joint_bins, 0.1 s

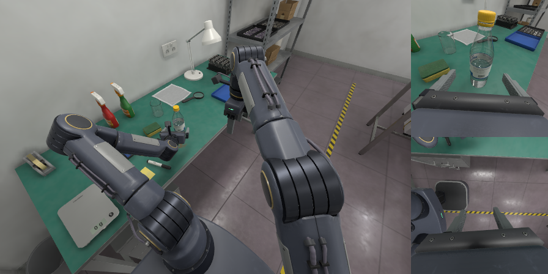R joints -62 66 -31 32 14 100 128, 422 229 337, 0 0 -100, 99 13 0, 64. L joints 95 47 54 126 -1 -54 -53, 407 547 110, 72 56 -41, 62 -79 0, 110. Torso joints 533. Camera 33 52 744, 51 41 -76, 62 -78 0

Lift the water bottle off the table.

128 128 128 128 128 128 128 147 122 131 126 119 130 132 127 255 128
